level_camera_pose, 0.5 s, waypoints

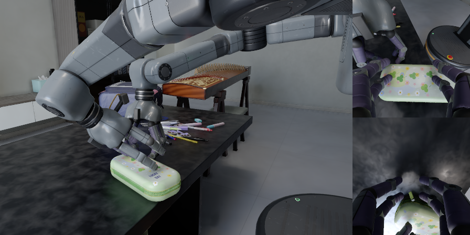R -107 330 762, -4 99 -11, 95 1 -32, 40, tips 22 -30 176, 22 29 176, -22 29 176, -22 -29 176. L -94 272 652, 53 67 52, 70 0 -71, 102, tips 22 60 176, 22 -61 176, -22 -58 175, -22 64 175. Camera 356, 0 26 97, 100 0 0
R473583440496599489595501468040t500500500i500500500m500500500r500500500 L477568413553567552570500429102t500500500i500500500m500500500r500500500

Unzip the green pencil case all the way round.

R479583438498599490589497454040 L477573412553567552570500428102m500494501r500493502
